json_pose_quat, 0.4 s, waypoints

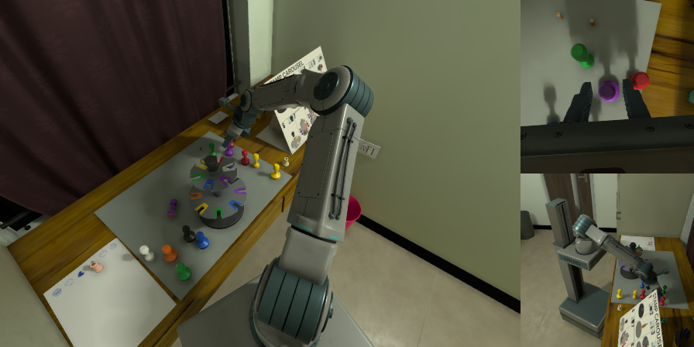R 666 -154 75, 38 32 -87, 62 -78 -1, 38. Base. Camera -9 109 697, 56 -34 -75, -52 -85 0
{"arm": {"position": [0.666, -0.154, 0.075], "rotation": [0.091, -0.913, -0.318, -0.240], "gripper": 0.038}, "base": [0.000, 0.000, 0.000]}

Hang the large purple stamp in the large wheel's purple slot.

{"arm": {"position": [0.665, -0.154, 0.069], "rotation": [0.091, -0.912, -0.319, -0.240]}}
